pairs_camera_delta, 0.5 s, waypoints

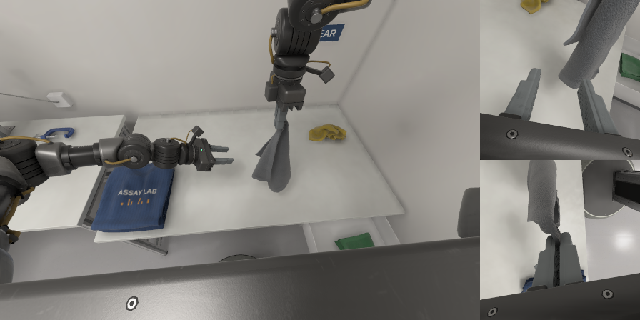R 107 -101 484, 1 67 74, 18 73 -66, 3. L -46 -18 637, 82 1 57, 36 76 -54, 43. Base. Head -5 55. Camera 1573, 0 -57 -82

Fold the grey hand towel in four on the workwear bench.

R: position x=+0 y=+0 z=+0 rotation rx=+0.0 ry=+0.1 rz=+0.0 grip=-2 | L: position x=+0 y=+0 z=+0 | base forward=+0 left=+0 turn_left=+0.0 | head pan=+0.2 tilt=-0.1
